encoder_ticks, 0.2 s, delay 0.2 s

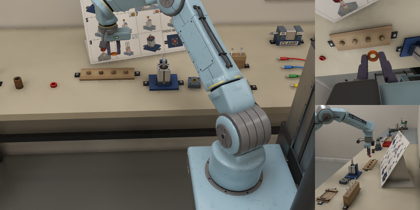R joints 67 52 25 69 -44 76 24, 432 -515 110, -2 0 -100, -100 -8 2, 24. Torso joints 533. Camera 323 706 901, -4 -75 -66, -100 5 1
2805,2642,2336,2836,1545,2907,2326,24,533

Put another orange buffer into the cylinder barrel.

2907,2442,2334,3133,1578,2695,2435,0,534
